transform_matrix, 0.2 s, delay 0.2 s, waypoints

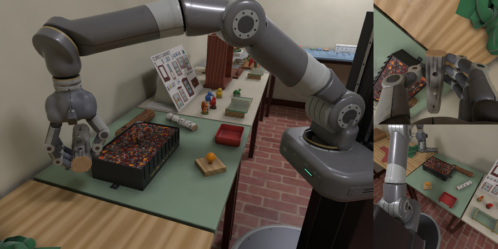R 764 -18 157, -1 -1 -100, 99 13 -1, 42, tips 0 -34 175, 30 31 178, 0 31 178, -30 31 178. Base. Camera 618 625 528, -18 -89 -43, -98 19 2
matrix: -0.134 0.991 -0.007 0.764 0.991 0.134 -0.010 -0.018 -0.009 -0.009 -1.000 0.157; gripper: 0.042; thumb: 0.000 -0.034 0.175; index: 0.030 0.031 0.178; middle: 0.000 0.031 0.178; ring: -0.030 0.031 0.178
base: 0.000 0.000 0.000

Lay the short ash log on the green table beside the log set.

matrix: -0.145 0.989 -0.001 0.787 0.989 0.145 -0.012 -0.003 -0.012 -0.002 -1.000 0.075; gripper: 0.027; thumb: 0.000 -0.010 0.167; index: 0.030 0.017 0.174; middle: 0.000 0.019 0.174; ring: -0.030 0.019 0.174
